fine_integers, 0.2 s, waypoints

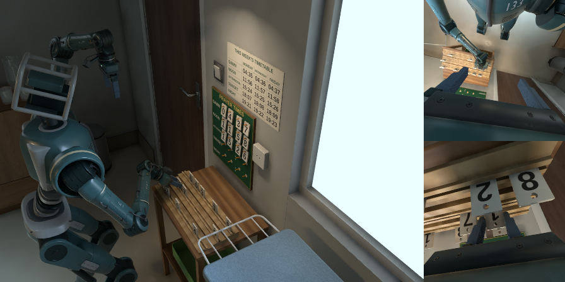R 498 -35 742, 71 -2 -70, 3 100 0, 39. L 285 47 1265, 0 0 -100, 0 100 0, 110. Camera -59 -1370 1930, 41 73 -55, 86 -50 -2
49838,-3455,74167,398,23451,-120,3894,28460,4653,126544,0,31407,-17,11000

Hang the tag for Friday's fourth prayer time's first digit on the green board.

49839,-3456,75568,409,23463,-113,2994,28461,4652,126544,-1,31407,-16,11000
